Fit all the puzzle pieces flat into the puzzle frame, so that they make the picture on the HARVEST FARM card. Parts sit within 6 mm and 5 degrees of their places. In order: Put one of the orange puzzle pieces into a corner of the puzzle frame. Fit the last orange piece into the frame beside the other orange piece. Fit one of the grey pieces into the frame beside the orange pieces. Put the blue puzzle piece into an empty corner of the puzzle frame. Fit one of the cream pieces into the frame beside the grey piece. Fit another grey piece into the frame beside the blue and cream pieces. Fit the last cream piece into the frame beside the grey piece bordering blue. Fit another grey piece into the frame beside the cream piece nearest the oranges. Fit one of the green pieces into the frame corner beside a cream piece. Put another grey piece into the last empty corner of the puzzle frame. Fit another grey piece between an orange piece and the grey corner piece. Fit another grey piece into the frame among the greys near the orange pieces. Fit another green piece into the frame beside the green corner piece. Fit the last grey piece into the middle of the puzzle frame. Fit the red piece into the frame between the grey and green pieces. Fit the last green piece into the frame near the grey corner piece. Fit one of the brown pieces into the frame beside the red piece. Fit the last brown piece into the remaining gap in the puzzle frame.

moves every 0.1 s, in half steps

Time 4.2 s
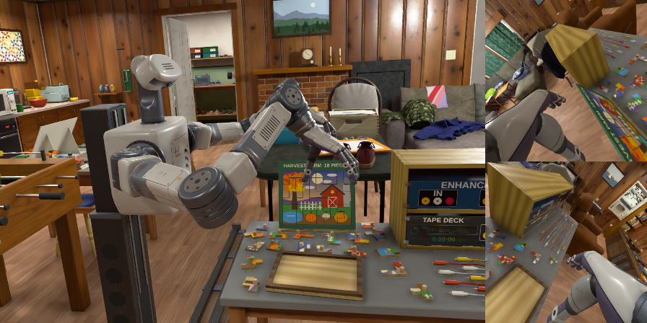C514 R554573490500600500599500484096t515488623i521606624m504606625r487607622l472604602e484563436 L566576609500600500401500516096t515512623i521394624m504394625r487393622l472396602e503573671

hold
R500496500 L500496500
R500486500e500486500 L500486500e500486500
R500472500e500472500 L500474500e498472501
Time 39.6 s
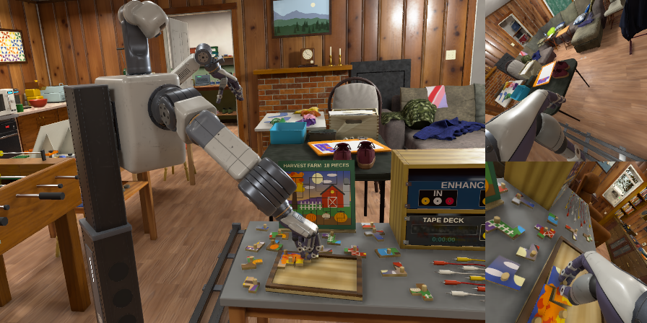C514 R542640519503600499595497469003t514538624i523555625m506557625r490542558l478541552e514563449 L485538682500600500419500442096t515512623i521394624m504394625r487393622l472396602e397535683

R495506507
R497506505
R497504503
R498502501
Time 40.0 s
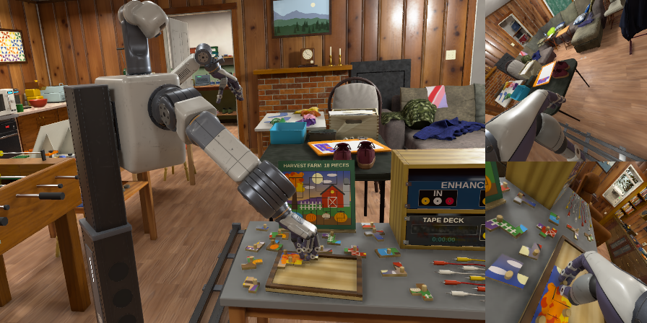C514 R542641520503600499595497469003t514538624i523555625m506557625r490542558l478541552e513565450 L485538682500600500419500442096t515512623i521394624m504394625r487393622l472396602e397535683

R498502501
hold
hold
R500502500500502500500
R500502500500504500500t501504499i500498499m500498499
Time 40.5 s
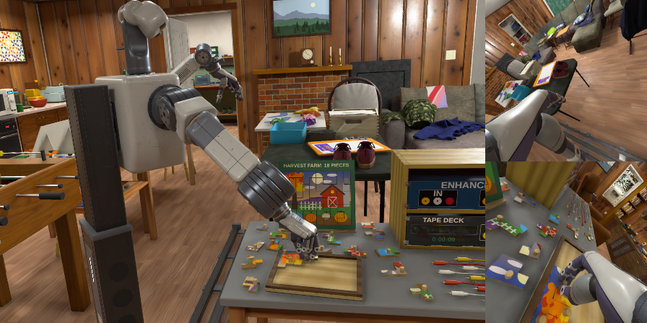C514 R542641520503600499595497468003t514538624i523555625m506557625r490542558l478541552e513565450 L485538682500600500419500442096t515512623i521394624m504394625r487393622l472396602e397535683

Rt500501500i500499500m500499500
Rt500499500i500501500m500501500
R500504500t500496500i500503500m500503500
Rt500495500i500504500m500504500
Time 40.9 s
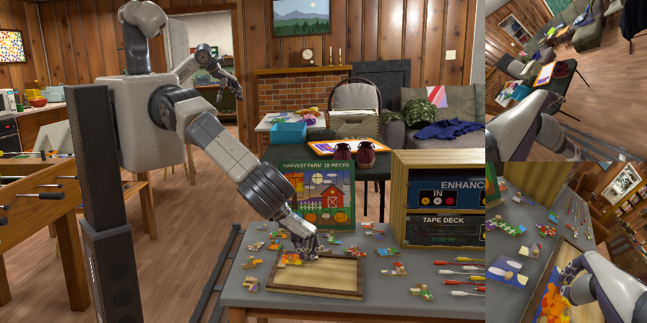C514 R542641520503600499594497467006t514538624i524557625m506559625r490542558l478541552e513566450 L485538682500600500419500442096t515512623i521394624m504394625r487393622l472396602e397535683

R500498500
R498492501m500501500
R499480506i500502500r500500501l500500501
R496470514500498500500t501497500i500503500m500501500r500499504l501498502
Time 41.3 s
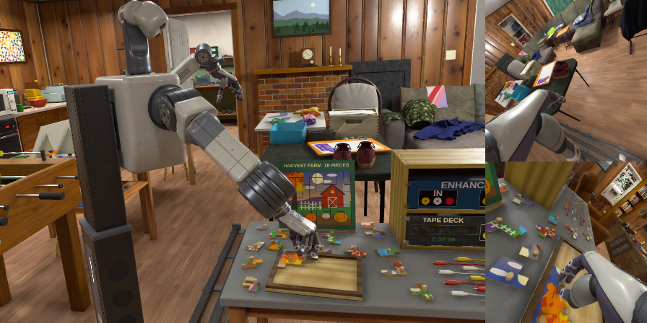C514 R541639521503600499594497467013t514533624i524560626m506561625r490542558l478541553e513565450 L485538682500600500419500442096t515512623i521394624m504394625r487393622l472396602e397535683

R486472533502494499500l501497503e509508514
R475482555503492497500m501502500r500500504l501498503
R466492578503488497500r500500503
R462498592503488497500l500501504
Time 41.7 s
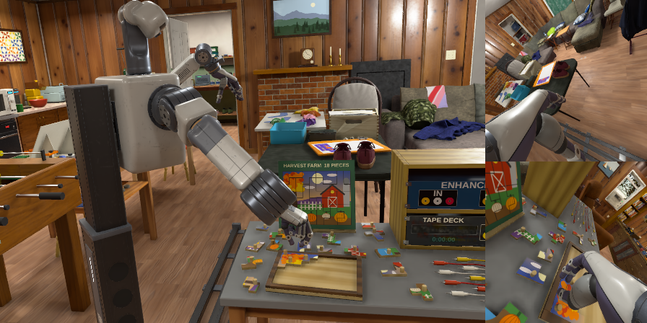C514 R536635533504600501596496474017t515531624i524563626m507563625r490542563l479538556e514571456 L485538682500600500419500442096t515512623i521394624m504394625r487393622l472396602e397535683

R460500599503488495500r500500502
R457500598503488495500e497566581
R457500598503486497500r500499501
R457500598503486497500r500499501
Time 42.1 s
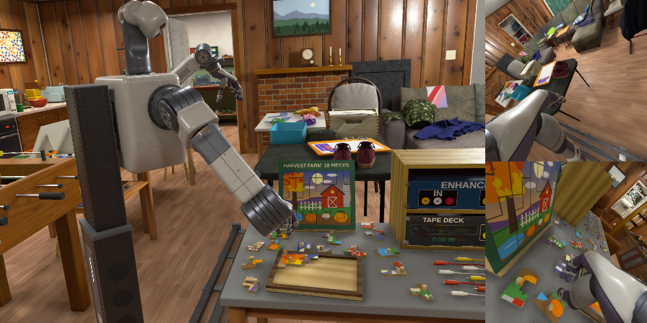C514 R527635554507600503598494482017t515531624i524563626m507563625r490541565l479539559e513586472 L485538682500600500419500442096t515512623i521394624m504394625r487393622l472396602e397535683

R459500597502488496500
R457500598503488495500r500499501e490542591
R459500597503488495500e492532590
R461500590503488497500e490526584
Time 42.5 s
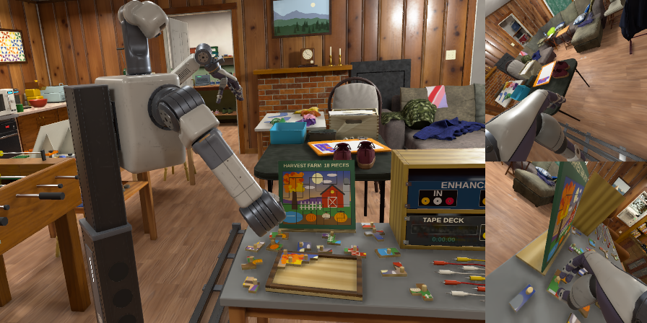C514 R519635575510599506599490491017t515531624i524563626m507563625r490540566l479539559e511595491 L485538682500600500419500442096t515512623i521394624m504394625r487393622l472396602e397535683

R466500578503488497500e487520571
R473500559503490497500e490512553
R484506537503494497500
R493510516502496499500
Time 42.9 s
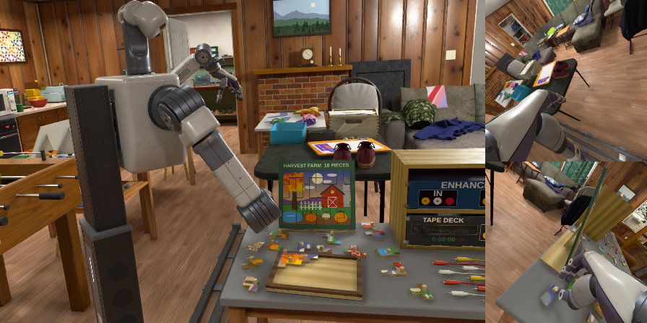C514 R514635585511599508599489496017t515531624i524563626m507563625r490540566l479539559e509598503 L485538682500600500419500442096t515512623i521394624m504394625r487393622l472396602e397535683

R498516504
R498516501
R500514500
R500508500
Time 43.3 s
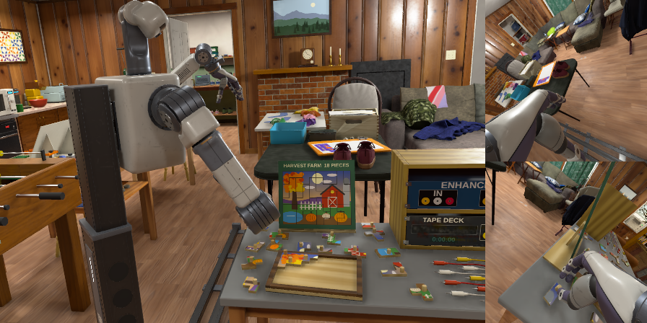C514 R514639586511599508599489497017t515531624i524563626m507563625r490540566l479539559e508599503 L485538682500600500419500442096t515512623i521394624m504394625r487393622l472396602e397535683

hold
hold
hold
R500506500
R500512500
